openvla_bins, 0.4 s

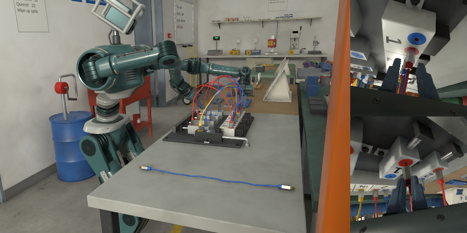R 144 -54 1617, 65 61 45, -40 -21 89, 11. L 358 -57 1634, -20 91 -36, 94 7 -34, 28. Base. Camera 469, -3 -97 -26

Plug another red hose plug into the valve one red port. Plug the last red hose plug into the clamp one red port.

128 141 131 128 128 128 1 134 92 138 127 129 128 64 128 128 128
